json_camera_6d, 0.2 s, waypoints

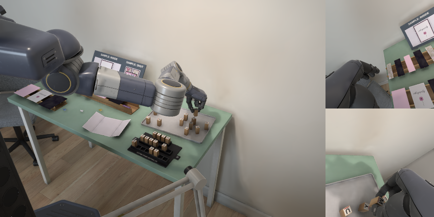R 145 6 1247, 0 82 57, 98 -11 16, 3, tips 15 34 124, 16 60 125, 7 44 63, -10 41 57, -22 41 51. L -679 -302 1274, 0 82 57, -30 54 -78, 96, tips 15 12 123, 21 -106 124, 4 -106 125, -13 -107 122, -28 -104 102. Base. Camera 801, 0 -82 -57
{"right": {"position": [0.145, 0.006, 1.247], "rotation": [-0.192, -0.559, 0.807, 0.981, -0.112, 0.155], "gripper": 0.003, "thumb": [0.015, 0.034, 0.124], "index": [0.016, 0.060, 0.125], "middle": [0.007, 0.044, 0.063], "ring": [-0.010, 0.041, 0.057], "little": [-0.022, 0.041, 0.051]}, "left": {"position": [-0.679, -0.302, 1.274], "rotation": [0.954, 0.171, -0.246, -0.299, 0.543, -0.785], "gripper": 0.096, "thumb": [0.015, 0.012, 0.123], "index": [0.021, -0.106, 0.124], "middle": [0.004, -0.106, 0.125], "ring": [-0.013, -0.107, 0.122], "little": [-0.028, -0.104, 0.102]}, "base": [0.000, 0.000, 0.000]}

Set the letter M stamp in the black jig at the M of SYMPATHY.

{"right": {"position": [0.118, 0.018, 1.228], "rotation": [-0.470, -0.502, 0.726, 0.883, -0.271, 0.384], "gripper": 0.000, "thumb": [0.016, 0.045, 0.121], "index": [0.017, 0.051, 0.122], "middle": [0.007, 0.045, 0.063], "ring": [-0.010, 0.041, 0.057], "little": [-0.021, 0.041, 0.051]}, "left": {"position": [-0.679, -0.302, 1.274], "rotation": [0.954, 0.171, -0.246, -0.299, 0.544, -0.784], "gripper": 0.096, "thumb": [0.015, 0.012, 0.123], "index": [0.021, -0.106, 0.124], "middle": [0.004, -0.106, 0.125], "ring": [-0.013, -0.107, 0.122], "little": [-0.028, -0.104, 0.102]}, "base": [0.000, 0.000, 0.000]}
